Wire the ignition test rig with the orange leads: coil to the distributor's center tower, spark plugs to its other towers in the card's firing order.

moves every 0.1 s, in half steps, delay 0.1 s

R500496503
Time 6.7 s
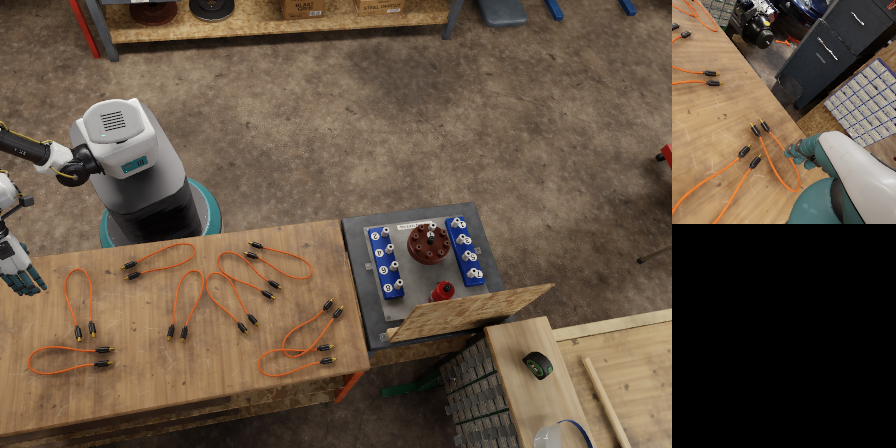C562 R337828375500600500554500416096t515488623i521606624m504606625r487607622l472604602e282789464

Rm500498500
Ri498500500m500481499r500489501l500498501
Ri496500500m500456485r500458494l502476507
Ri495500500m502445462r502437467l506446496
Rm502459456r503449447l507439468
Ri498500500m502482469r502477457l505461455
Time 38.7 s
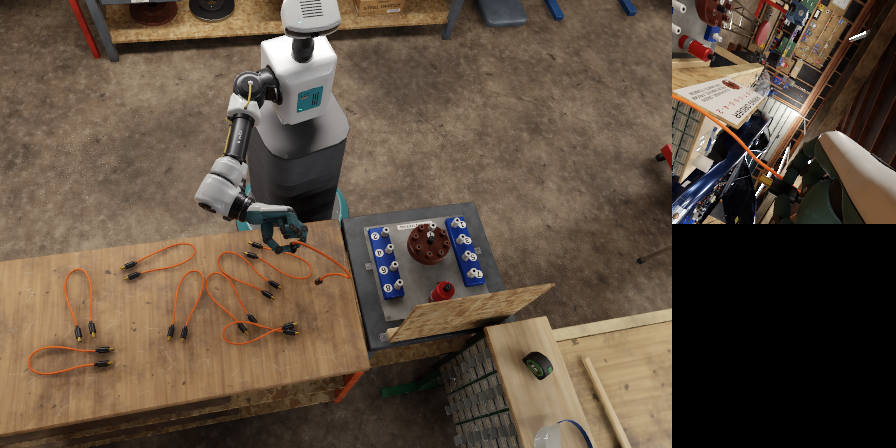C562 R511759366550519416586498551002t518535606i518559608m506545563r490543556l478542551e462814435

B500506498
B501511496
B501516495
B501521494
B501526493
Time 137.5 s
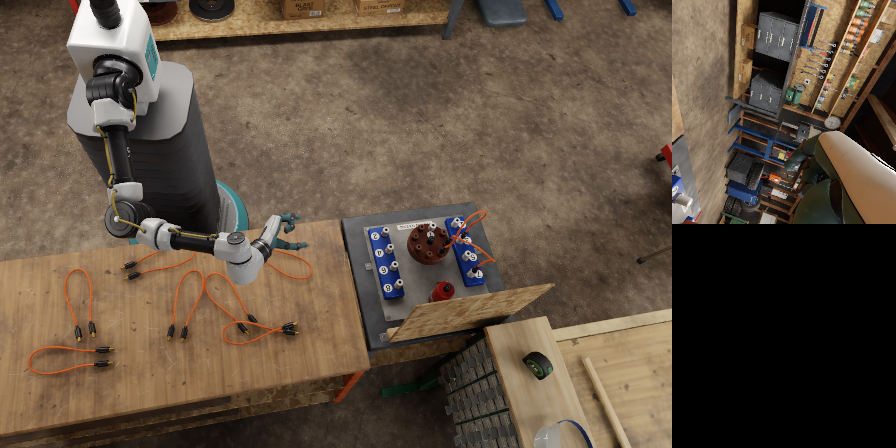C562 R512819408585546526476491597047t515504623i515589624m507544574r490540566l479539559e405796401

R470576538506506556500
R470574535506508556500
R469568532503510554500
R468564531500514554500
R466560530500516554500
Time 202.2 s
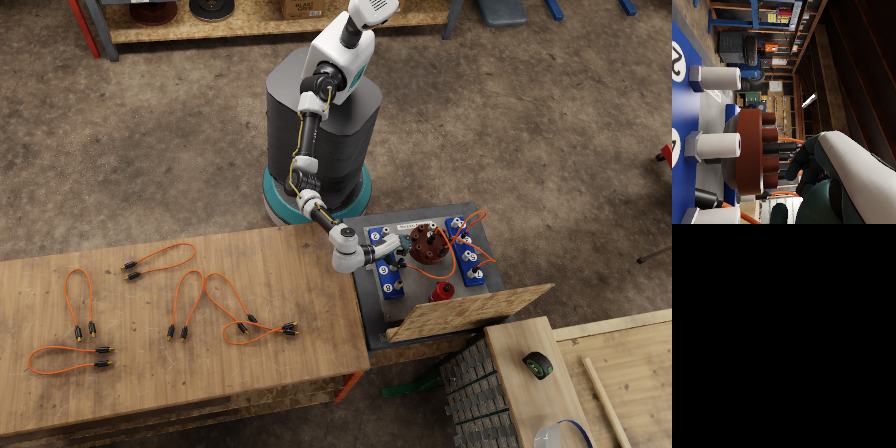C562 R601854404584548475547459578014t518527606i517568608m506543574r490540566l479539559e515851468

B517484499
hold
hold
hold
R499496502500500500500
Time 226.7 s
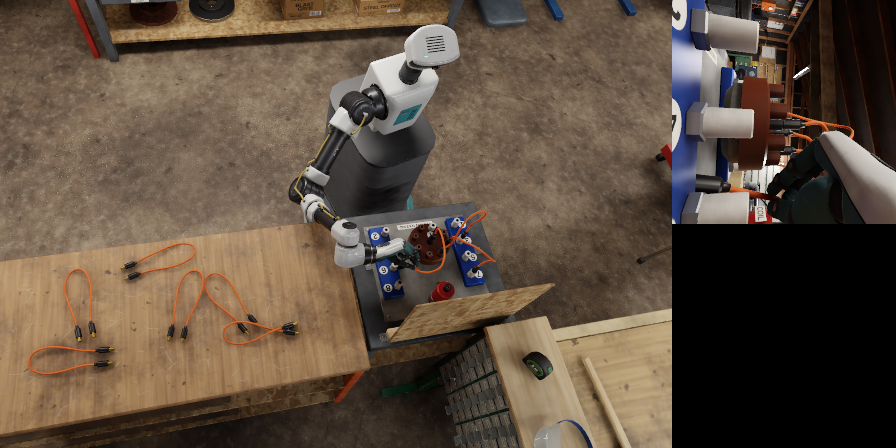C562 R605853401581538456558458570000t515536625i524551626m503552626r490543556l478541551e520870470

R500426493
R501416488
R501412488
R501414488
R502416487498502499500
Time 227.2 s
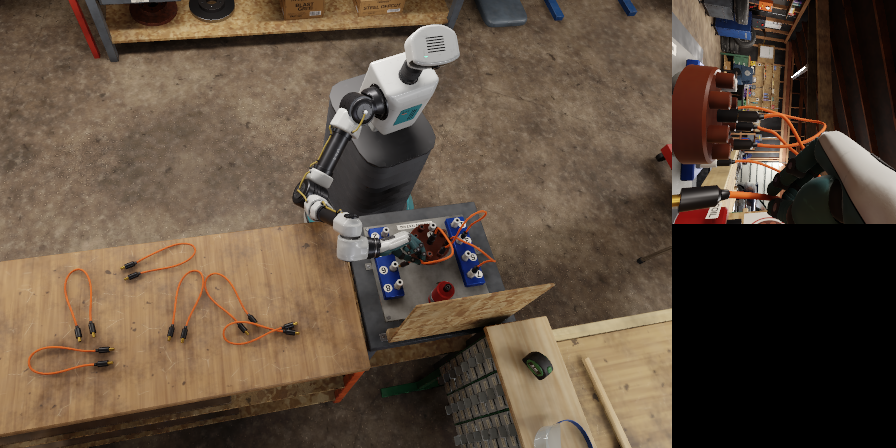C562 R605835398581538456558458570000t515536626i524551626m503552626r490543556l478541551e524863463

R512430484491502499500
R527454480480500497500
R538474476471500496500
R544484473465500494500
R546488474464500496500
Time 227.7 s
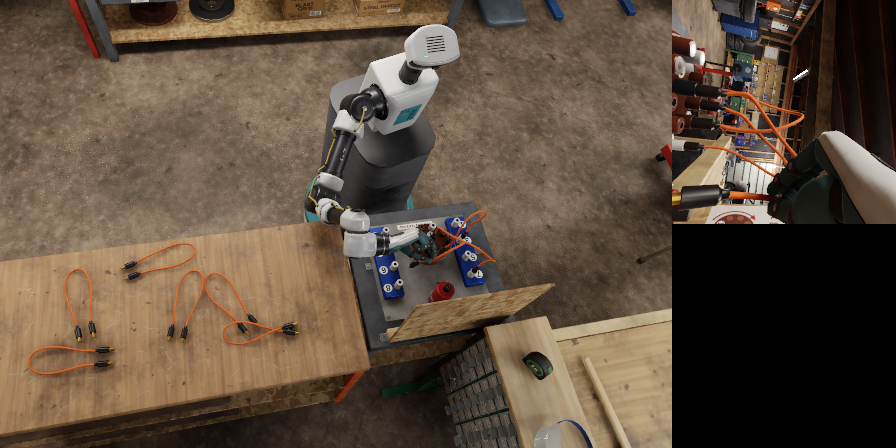C562 R609821392582531451557466574000t515536626i524551626m503552626r490543556l478541551e535859455

R546490474464500496500
R546488474462500495500
R546488471462500495500
R542488476466500495500
R537492480472500497500
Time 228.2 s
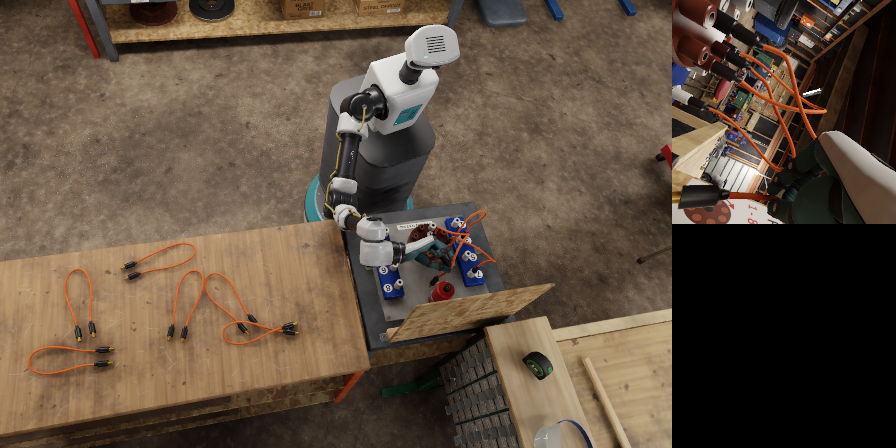C562 R621818384583510445556489582000t515536625i524551626m503552626r490543556l478541551e549858452

R524492488480502497500
R511494495
hold
hold
hold
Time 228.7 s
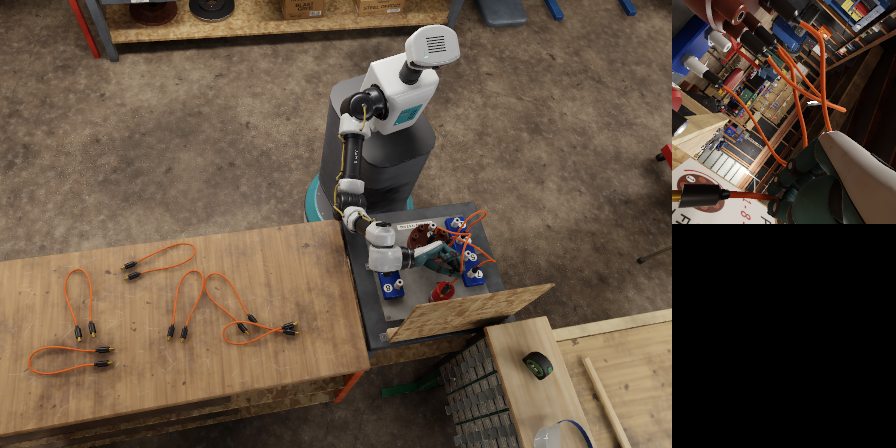C562 R626817381583500444556500583000t515536625i524551626m503552626r490543556l478541551e555857451

R503496502508500496500
R503496502515500489500
R502496501523500482500
R502496501527500480500
R503496502528500478500
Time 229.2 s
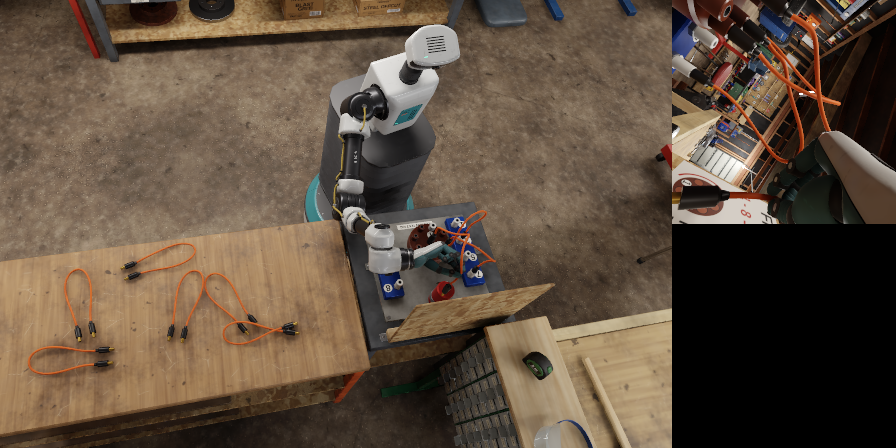C562 R626817380582499443556485582000t515536625i524551626m503552626r490543556l478541551e554859452

R506494502529500477500
R504496501529500477500
R504496501528500478500
R503502502522500484500
R502508504513500489500
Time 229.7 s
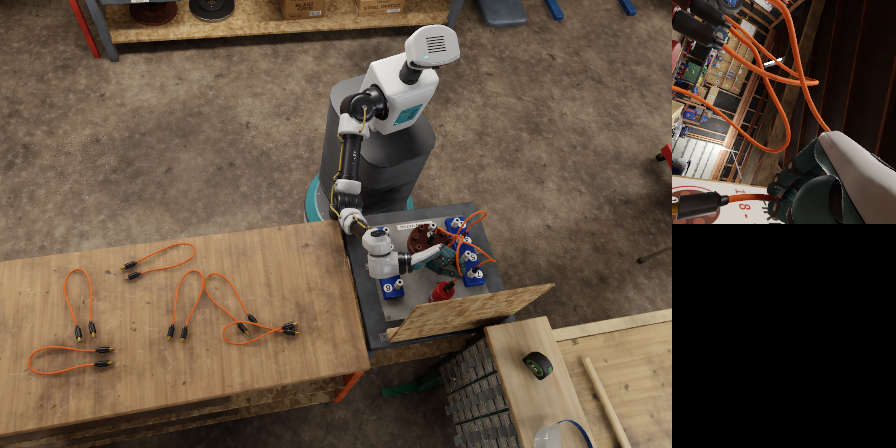C562 R627817380582498443550455574000t515536625i524551626m503552626r490543556l478541551e552863454

R502510504
R500508503501500498500
R500504503
hold
hold
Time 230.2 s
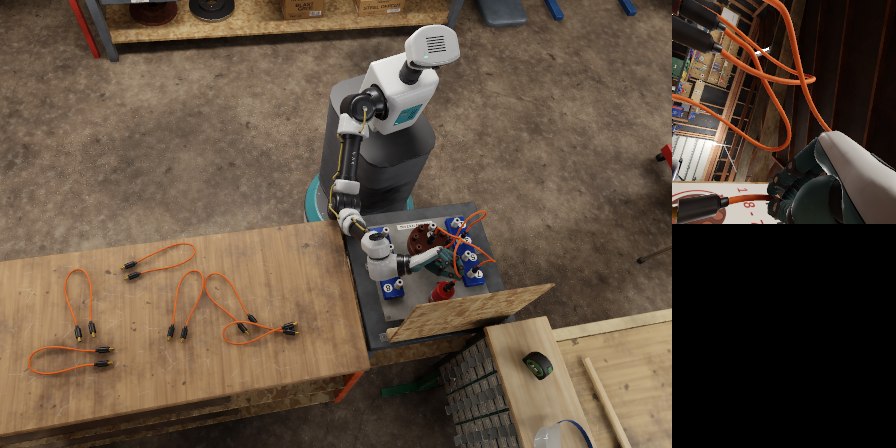C562 R627819380582498443548450572000t515536625i524551626m503552626r490543556l478541551e552865455

hold
R502496504503496500500
R500496503504492498500
R502496501507486498500
R500496500508484496500
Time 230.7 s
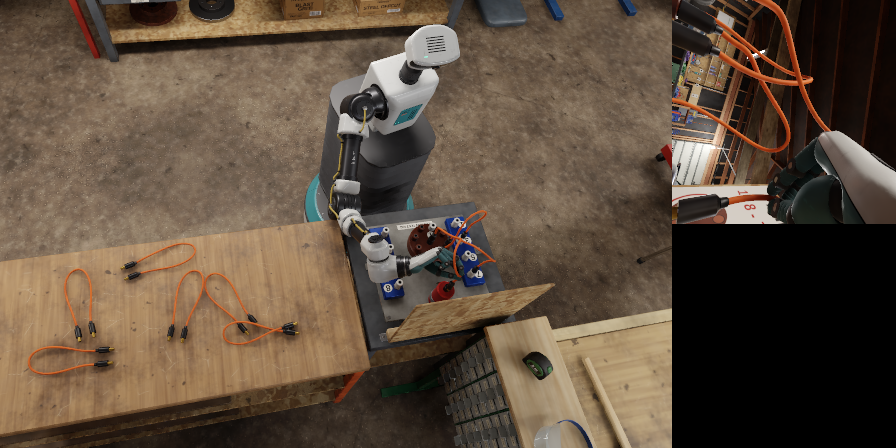C562 R627819380584498446545448573000t515536625i524551626m503552626r490543556l478541551e552864455

R502496501509482494500
R500496503511482495500
R500496503510482497500
R499496502510482497500
R500496500507486498500
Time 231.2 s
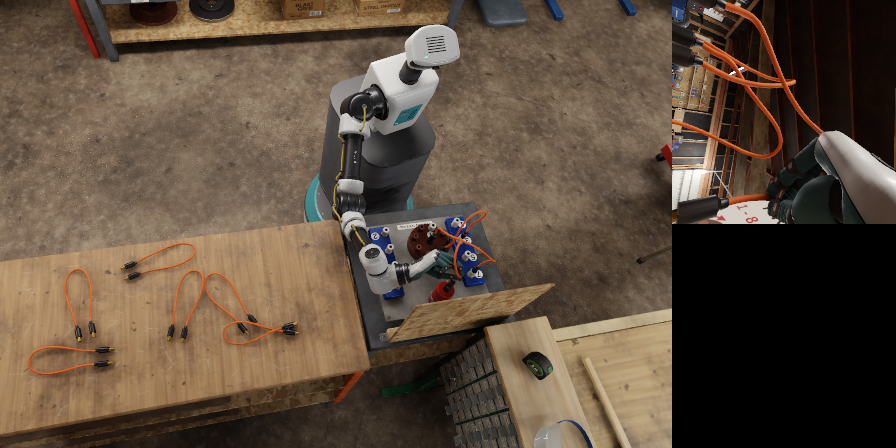C562 R627820380592499460531440574000t515536625i524551626m503552626r490543556l478541551e555858451

R500496503505490496500
R500496503503494500500
hold
R500496503500500500500
hold
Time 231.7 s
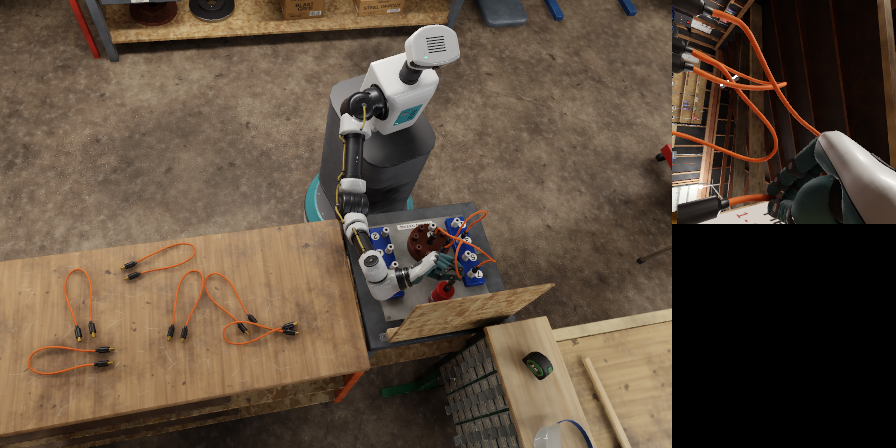C562 R627819380594499466526438574000t515536625i524550626m503552626r490543556l478541551e557854449

hold
hold
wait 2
R499498504
R499500504
R499502504
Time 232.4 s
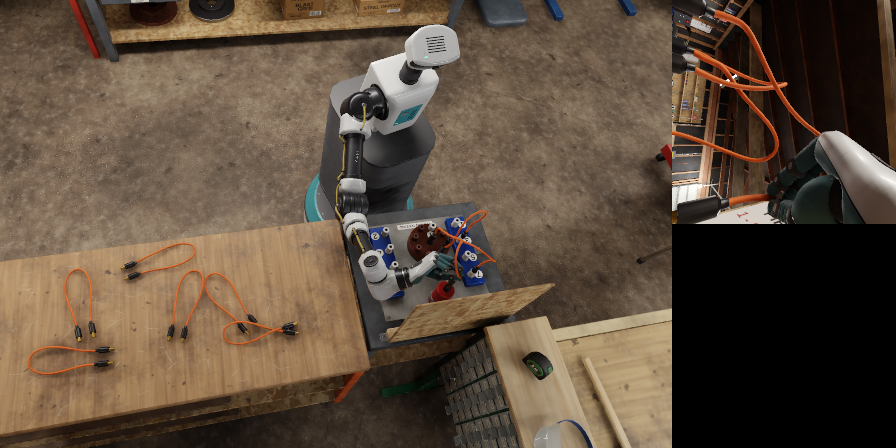C562 R627820380594498466526437574000t515536625i524550626m503552626r490543556l478541551e556855450

R500502503
R500502503
R502500504
R502502504
R500502503
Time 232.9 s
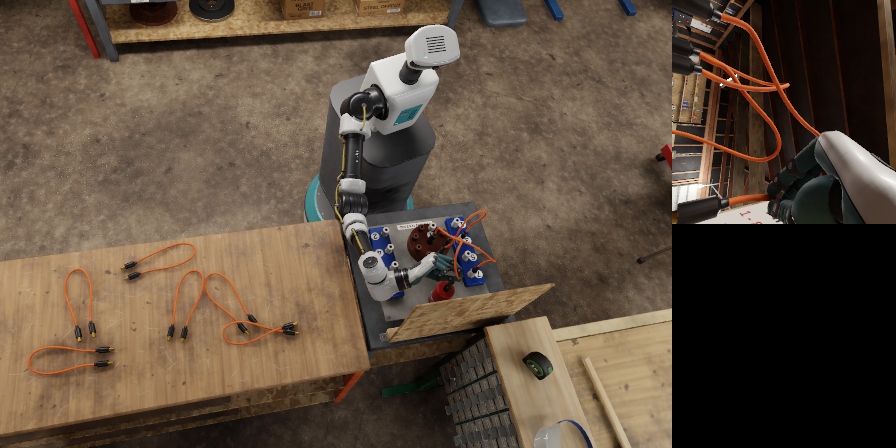C562 R627821380594498466526437574000t515536625i524551626m503552626r490543556l478541551e556855450

R500504503
R502504501
R503504500
R502504501
hold
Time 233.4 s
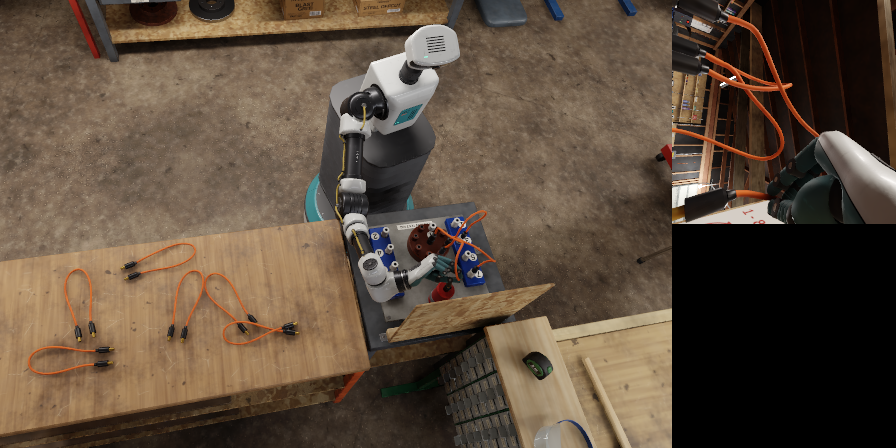C562 R627823379594498466526437574000t515536625i524551626m503551626r490543556l478541551e557855450

R502500504
R502498504
hold
hold
hold
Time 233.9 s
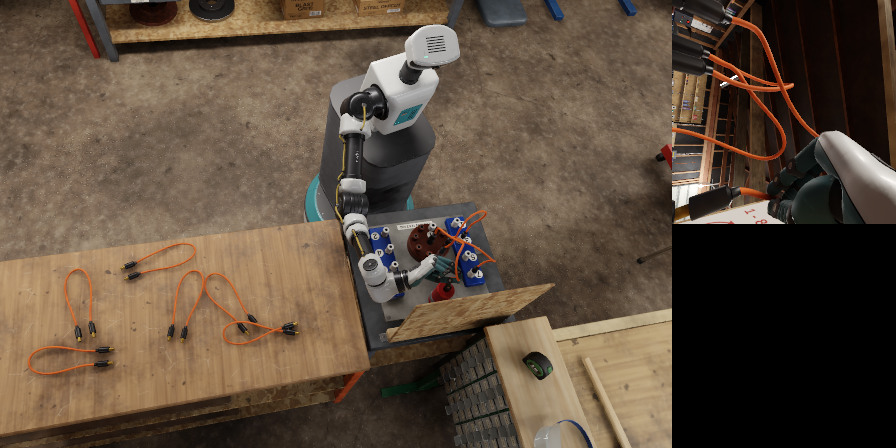C562 R627824379594498466526437574000t515536625i524551626m503551626r490543556l478541551e557855450

R502496501
R504494498
R508494496
R508496496
R507496498
R505496496
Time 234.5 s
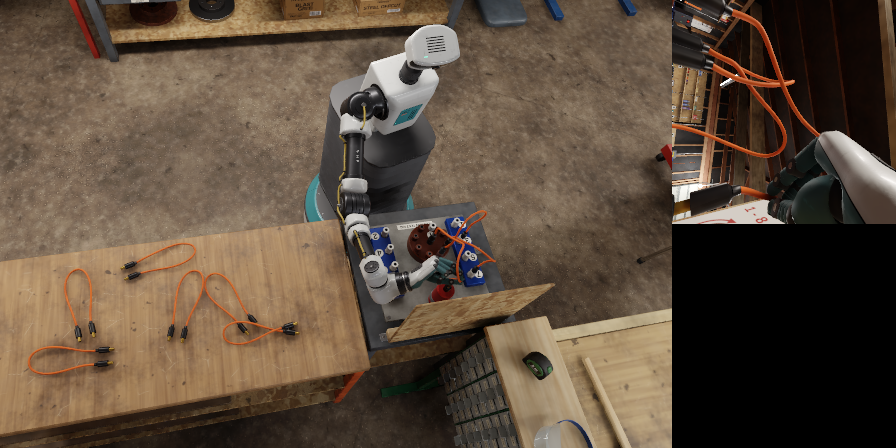C562 R628823378594498466526437574000t515536625i524551626m503551626r490543556l478541551e558853449

R506498499
R506500499
hold
hold
hold
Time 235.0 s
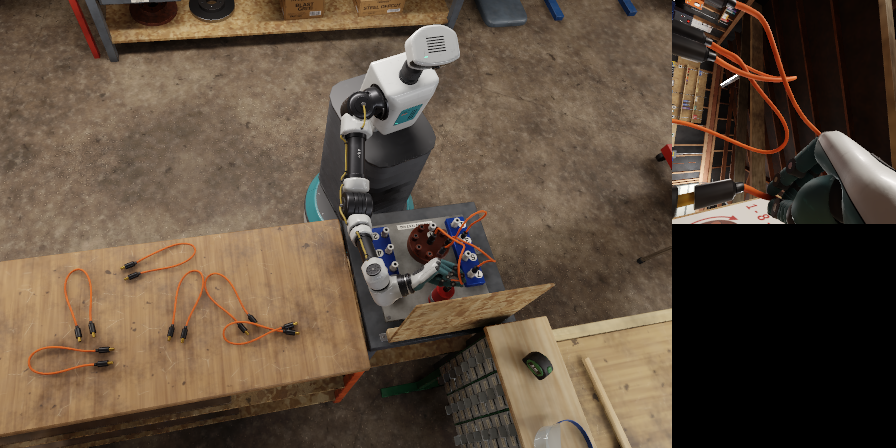C562 R629824376594498466526437574000t515536625i524551626m503551626r490543556l478541551e560851448

R498488506
R496478509
R495468511
R491466513499500502500
R477472518496498512500
